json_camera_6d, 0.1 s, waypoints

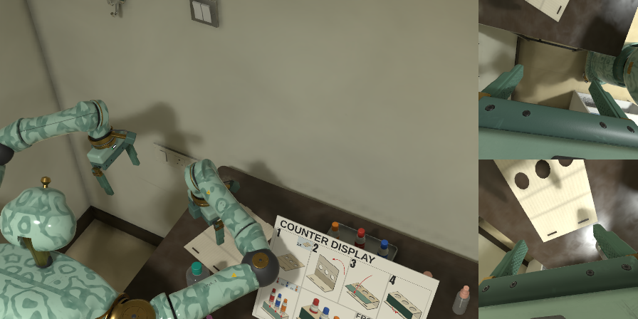R -85 185 1932, 5 69 73, 55 59 -59, 110. L -317 44 1888, 27 74 61, -49 65 -58, 110. Base. Camera 1650, -4 -68 -73
{"right": {"position": [-0.085, 0.185, 1.932], "rotation": [0.834, -0.429, 0.347, 0.550, 0.587, -0.594], "gripper": 0.110}, "left": {"position": [-0.317, 0.044, 1.888], "rotation": [0.828, 0.140, -0.543, -0.490, 0.653, -0.578], "gripper": 0.110}, "base": [0.000, 0.000, 0.000]}

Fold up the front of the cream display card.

{"right": {"position": [-0.068, 0.189, 1.950], "rotation": [0.999, -0.050, -0.011, 0.029, 0.723, -0.690], "gripper": 0.110}, "left": {"position": [-0.317, 0.044, 1.888], "rotation": [0.829, 0.139, -0.542, -0.487, 0.656, -0.576], "gripper": 0.110}, "base": [0.000, 0.000, 0.000]}
